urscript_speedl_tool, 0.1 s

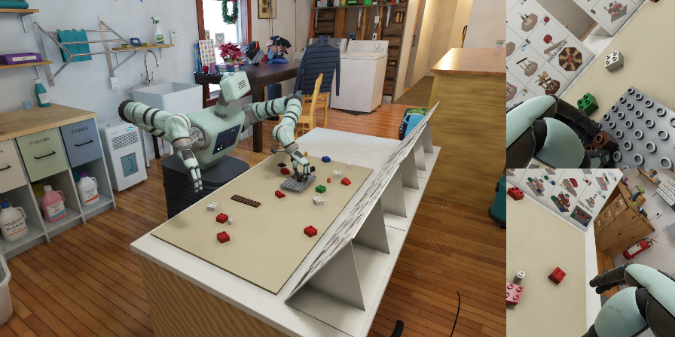R -210 489 968, 0 100 0, 43 0 -90, 81, tips 13 -10 103, 20 89 104, 6 90 105. L 191 613 1245, 1 100 -2, -81 2 59, 10, tips 13 -28 104, 20 -50 105, 6 -50 105. Base. Camera 1459, -1 41 91, 100 2 0

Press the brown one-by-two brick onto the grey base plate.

speedl(in_tool([0.000, 0.000, 0.000, 0.00, 0.00, 0.00]), a=5) # right
rq_move(0) # right
set_thumb([0.000, 0.000, 0.000]) # right
set_index([0.000, 0.000, 0.000]) # right
set_middle([0.000, 0.000, 0.000]) # right
speedl(in_tool([-0.008, -0.001, 0.028, 0.00, 0.00, 0.00]), a=5) # left
rq_move(255) # left
set_thumb([0.000, 0.000, 0.000]) # left
set_index([0.000, 0.000, 0.000]) # left
set_middle([0.000, 0.000, 0.000]) # left
set_base([0.000, 0.000, 0.00])
